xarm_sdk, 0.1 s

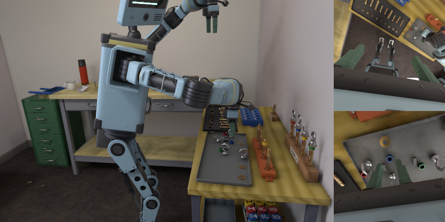R 474 -263 65, 1 0 -100, -35 -94 0, 31. L 453 27 536, 1 0 -100, 0 -100 0, 110. Base. Camera 72 -1334 558, 8 95 -31, 99 -10 -6
right.set_servo_cartesian([474.3, -262.9, 65.4, 179.9, -0.4, -20.5])
right.set_gripper_position(242)
left.set_servo_cartesian([453.3, 26.8, 536.2, -179.9, -0.5, 0.0])
left.set_gripper_position(850)
base.move(0.0, 0.0, 0.0)

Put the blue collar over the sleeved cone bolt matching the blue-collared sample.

right.set_servo_cartesian([473.1, -263.4, 60.1, 180.1, -0.2, -20.4])
left.set_servo_cartesian([453.3, 26.3, 536.3, -179.9, -0.5, 0.0])
base.move(-0.1, 0.1, 0.0)
